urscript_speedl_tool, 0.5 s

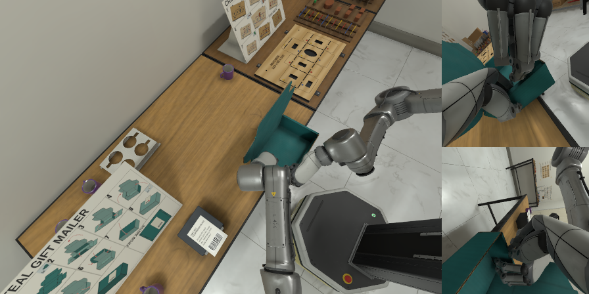R 184 721 217, -57 76 32, -51 -1 -86, 0, tips 17 44 134, 25 53 134, 7 53 134, -11 45 65. L 136 783 243, -5 100 5, -64 1 -77, 4, tips 17 -42 132, 25 -62 135, 6 -62 134, -11 -62 130. Base. Camera 1548, -4 91 41, 100 4 0

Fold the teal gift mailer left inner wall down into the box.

speedl(in_tool([0.014, 0.000, 0.016, 0.00, 0.00, 0.00]), a=5) # right
rq_move(254) # right
set_thumb([0.001, -0.004, -0.001]) # right
set_index([0.001, 0.004, 0.001]) # right
set_middle([0.000, 0.000, 0.000]) # right
set_ring([0.000, 0.000, 0.000]) # right
speedl(in_tool([0.001, -0.002, 0.002, 0.00, 0.00, 0.00]), a=5) # left
rq_move(255) # left
set_thumb([-0.004, 0.001, -0.001]) # left
set_index([-0.002, 0.002, 0.001]) # left
set_middle([0.000, 0.000, 0.000]) # left
set_ring([0.000, 0.000, 0.000]) # left
set_base([0.000, 0.000, 0.000])
